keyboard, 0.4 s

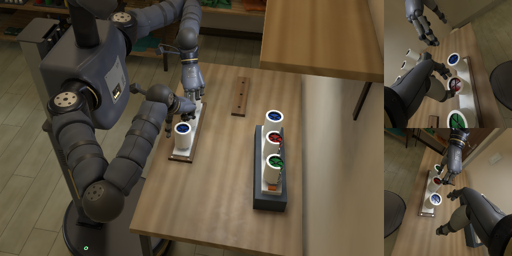R -44 872 878, 0 100 0, 53 0 85, 90, tips 15 -6 124, 24 99 126, 6 100 125, -10 40 66, -21 39 59. L -12 928 1049, 0 100 0, -17 0 99, 34, tips 15 -23 124, 24 -72 125, 6 -72 125, -10 -40 66, -22 -39 59. Base. Camera 1075, 0 71 70, 100 0 0

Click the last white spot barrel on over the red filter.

L> f5 s2
